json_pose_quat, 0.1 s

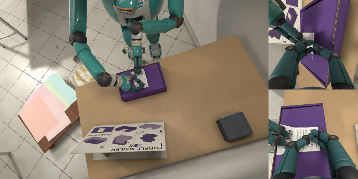R 532 15 107, -11 66 -74, 99 16 0, 0, tips 0 -6 145, 12 3 146, -12 2 145. L 451 1 115, 75 -10 -65, -66 -12 -74, 0, tips 0 7 145, 12 -7 146, -12 -6 146. Base. Camera 877 138 1022, -32 -16 -93, 2 98 -18
{"right": {"position": [0.532, 0.015, 0.107], "rotation": [0.272, -0.603, -0.713, -0.232], "gripper": 0.000, "thumb": [0.000, -0.006, 0.145], "index": [0.012, 0.003, 0.146], "middle": [-0.012, 0.002, 0.145]}, "left": {"position": [0.451, 0.001, 0.115], "rotation": [0.241, -0.666, 0.619, -0.338], "gripper": 0.000, "thumb": [0.000, 0.007, 0.145], "index": [0.012, -0.007, 0.146], "middle": [-0.012, -0.006, 0.146]}, "base": [0.000, 0.000, 0.000]}

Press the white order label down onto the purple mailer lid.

{"right": {"position": [0.532, 0.015, 0.100], "rotation": [0.272, -0.605, -0.713, -0.229], "thumb": [0.000, -0.004, 0.144], "index": [0.012, 0.001, 0.146]}, "left": {"position": [0.452, 0.002, 0.115], "thumb": [0.000, 0.005, 0.144], "index": [0.012, -0.005, 0.145], "middle": [-0.012, -0.004, 0.145]}}
